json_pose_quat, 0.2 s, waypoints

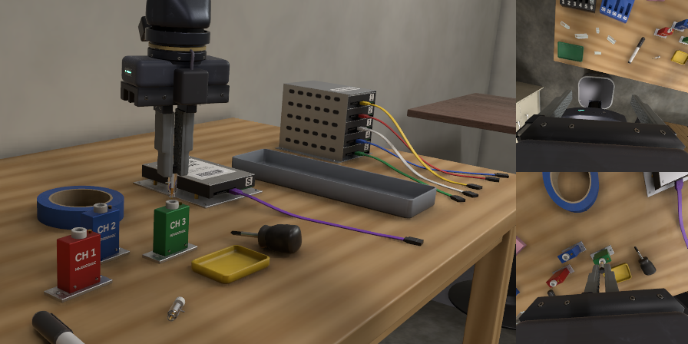R 615 -451 108, 1 -1 -100, -49 -87 0, 9. L 444 -45 357, 0 0 -100, 0 -100 0, 110. Camera 191 182 308, 43 -86 -26, -89 -46 6
{"right": {"position": [0.615, -0.451, 0.108], "rotation": [0.004, 0.968, -0.251, 0.008], "gripper": 0.009}, "left": {"position": [0.444, -0.045, 0.357], "rotation": [0.001, -1.000, 0.000, 0.001], "gripper": 0.110}}

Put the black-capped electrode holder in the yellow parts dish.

{"right": {"position": [0.581, -0.452, 0.120], "rotation": [0.029, 0.960, -0.251, 0.121], "gripper": 0.007}, "left": {"rotation": [0.000, -1.000, 0.000, 0.000]}}
